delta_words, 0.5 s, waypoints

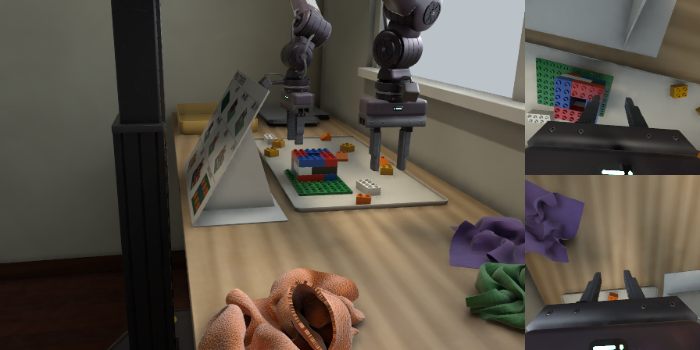R 235 257 923, 0 100 0, -99 0 -14, 40. L 86 297 1313, 0 100 0, -29 0 96, 46. Base. Camera 394, 0 29 96, 100 -1 0

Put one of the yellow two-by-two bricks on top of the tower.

R down 1 tipaway 0 L left 58 down 41 away 166 ccw 16 B500500500
